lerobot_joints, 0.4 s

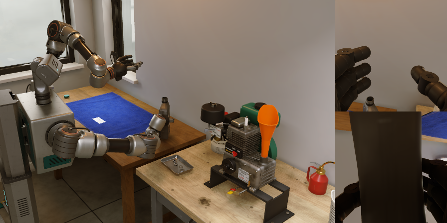R joints 72 3 -96 63 17 -13 -26, 775 183 133, 60 72 -35, -77 64 0, 52, tips 0 -34 144, 23 36 147, 0 36 146, -23 37 146. L joints 157 4 -112 113 -120 96 26, 527 52 559, 95 27 13, 28 -96 1, 51, tips 0 35 145, 23 -34 146, 0 -34 146, -23 -34 146. Torso joints 608. Base. Camera -233 -1576 1060, 46 79 -40, 86 -50 0
{"right_j1.pos": 72.2, "right_j2.pos": 3.2, "right_j3.pos": -96.4, "right_j4.pos": 62.8, "right_j5.pos": 17.0, "right_j6.pos": -12.6, "right_j7.pos": -26.3, "right_grip.pos": 42, "right_thumb_x.pos": 0.0, "right_thumb_y.pos": -34.0, "right_thumb_z.pos": 144.4, "right_index_x.pos": 23.0, "right_index_y.pos": 36.0, "right_index_z.pos": 146.6, "right_middle_x.pos": 0.0, "right_middle_y.pos": 36.1, "right_middle_z.pos": 146.4, "right_ring_x.pos": -23.0, "right_ring_y.pos": 37.1, "right_ring_z.pos": 146.3, "left_j1.pos": 157.5, "left_j2.pos": 4.0, "left_j3.pos": -112.3, "left_j4.pos": 112.9, "left_j5.pos": -120.2, "left_j6.pos": 96.3, "left_j7.pos": 26.1, "left_grip.pos": 40, "left_thumb_x.pos": 0.0, "left_thumb_y.pos": 35.0, "left_thumb_z.pos": 144.8, "left_index_x.pos": 23.0, "left_index_y.pos": -34.0, "left_index_z.pos": 146.1, "left_middle_x.pos": 0.0, "left_middle_y.pos": -33.6, "left_middle_z.pos": 146.1, "left_ring_x.pos": -23.0, "left_ring_y.pos": -33.8, "left_ring_z.pos": 146.4, "t1.pos": 608.3, "forward.pos": 0.0, "left.pos": 0.0, "turn_left.pos": 0.0}

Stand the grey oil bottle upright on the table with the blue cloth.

{"right_j1.pos": 69.5, "right_j2.pos": 2.5, "right_j3.pos": -94.7, "right_j4.pos": 60.7, "right_j5.pos": 14.7, "right_j6.pos": -11.5, "right_j7.pos": -27.1, "right_grip.pos": 30, "right_thumb_x.pos": 0.0, "right_thumb_y.pos": -9.8, "right_thumb_z.pos": 137.1, "right_index_x.pos": 23.0, "right_index_y.pos": 21.8, "right_index_z.pos": 144.1, "right_middle_x.pos": 0.0, "right_middle_y.pos": 21.9, "right_middle_z.pos": 143.8, "right_ring_x.pos": -23.0, "right_ring_y.pos": 23.4, "right_ring_z.pos": 143.9, "left_j1.pos": 157.5, "left_j2.pos": 3.9, "left_j3.pos": -112.3, "left_j4.pos": 113.0, "left_j5.pos": -120.1, "left_j6.pos": 96.4, "left_j7.pos": 26.1, "left_grip.pos": 41, "left_thumb_x.pos": 0.0, "left_thumb_y.pos": 35.3, "left_thumb_z.pos": 144.9, "left_index_x.pos": 23.0, "left_index_y.pos": -34.2, "left_index_z.pos": 146.2, "left_middle_x.pos": 0.0, "left_middle_y.pos": -33.7, "left_middle_z.pos": 146.1, "left_ring_x.pos": -23.0, "left_ring_y.pos": -33.9, "left_ring_z.pos": 146.3, "t1.pos": 608.4, "forward.pos": 0.0, "left.pos": -0.1, "turn_left.pos": 0.0}
